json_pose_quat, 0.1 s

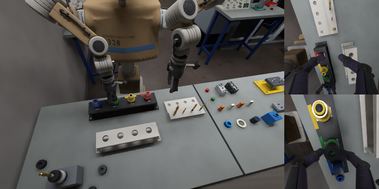R 367 -79 155, 0 0 -100, 98 -17 0, 38, tips 0 -27 146, 0 28 146. L 417 210 291, 0 0 -100, 100 -3 0, 33, tips 0 25 146, 0 -25 147. Base. Camera 784 42 738, -59 6 -81, 7 100 2
{"right": {"position": [0.367, -0.079, 0.155], "rotation": [0.001, -0.766, -0.643, 0.000], "gripper": 0.038, "thumb": [0.000, -0.027, 0.146], "index": [0.000, 0.028, 0.146]}, "left": {"position": [0.417, 0.210, 0.291], "rotation": [0.001, 0.717, 0.697, 0.001], "gripper": 0.033, "thumb": [0.000, 0.025, 0.146], "index": [0.000, -0.025, 0.147]}, "base": [0.000, 0.000, 0.000]}

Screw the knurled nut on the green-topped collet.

{"right": {"position": [0.367, -0.078, 0.155], "rotation": [0.001, -0.777, -0.630, 0.001], "gripper": 0.022, "thumb": [0.000, -0.014, 0.142], "index": [0.000, 0.009, 0.141]}, "left": {"rotation": [0.002, 0.716, 0.698, 0.001], "gripper": 0.034, "thumb": [0.000, 0.026, 0.146], "index": [0.000, -0.026, 0.147]}}
